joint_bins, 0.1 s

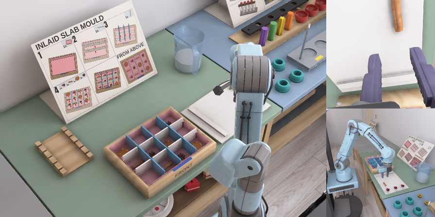R joints 40 22 -7 105 -13 62 22, 388 -335 855, 0 0 -100, -100 -4 0, 32. Torso joints 339. Base. Camera -341 642 2014, 53 -46 -71, -65 -76 0

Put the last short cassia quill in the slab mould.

132 132 127 130 132 119 126 86 128 128 128 128
